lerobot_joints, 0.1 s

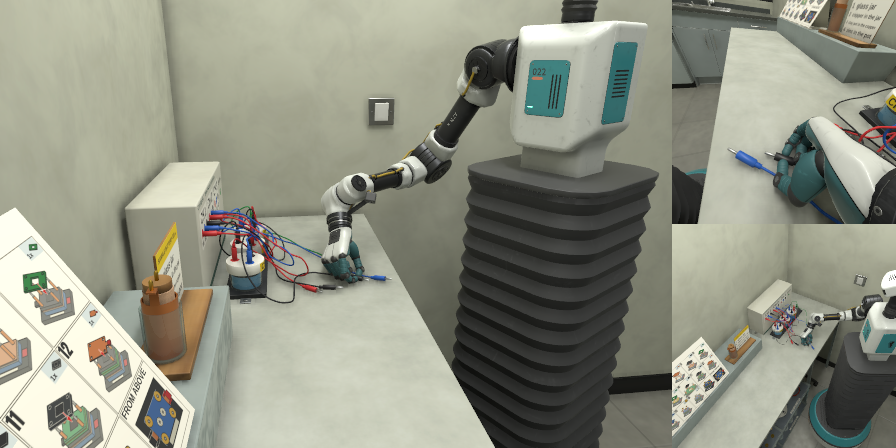R joints -11 36 103 74 -63 -19, 343 -263 -4, -21 44 -88, 90 44 0, 0, tips 18 36 106, 19 56 108, 6 44 68, -10 40 60, -21 39 55. Torso joints 452. Base. Camera 1017 562 512, -56 -76 -33, -80 59 0
{"j1.pos": -11.1, "j2.pos": 36.4, "j3.pos": 102.9, "j4.pos": 74.3, "j5.pos": -62.8, "j6.pos": -18.6, "grip.pos": 0, "thumb_x.pos": 18.2, "thumb_y.pos": 35.8, "thumb_z.pos": 106.0, "index_x.pos": 18.7, "index_y.pos": 56.1, "index_z.pos": 107.8, "middle_x.pos": 6.2, "middle_y.pos": 43.7, "middle_z.pos": 68.0, "ring_x.pos": -9.6, "ring_y.pos": 39.8, "ring_z.pos": 60.5, "little_x.pos": -20.6, "little_y.pos": 39.3, "little_z.pos": 54.5, "t1.pos": 452.2, "forward.pos": 0.0, "left.pos": 0.0, "turn_left.pos": 0.0}

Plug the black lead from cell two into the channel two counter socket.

{"j1.pos": -11.0, "j2.pos": 36.1, "j3.pos": 102.6, "j4.pos": 74.1, "j5.pos": -62.9, "j6.pos": -18.7, "grip.pos": 0, "thumb_x.pos": 21.1, "thumb_y.pos": 59.2, "thumb_z.pos": 89.8, "index_x.pos": 23.6, "index_y.pos": 34.0, "index_z.pos": 91.4, "middle_x.pos": 6.2, "middle_y.pos": 43.7, "middle_z.pos": 65.8, "ring_x.pos": -9.7, "ring_y.pos": 39.9, "ring_z.pos": 59.0, "little_x.pos": -20.7, "little_y.pos": 39.3, "little_z.pos": 53.9, "t1.pos": 452.1, "forward.pos": 0.0, "left.pos": 0.0, "turn_left.pos": 0.0}
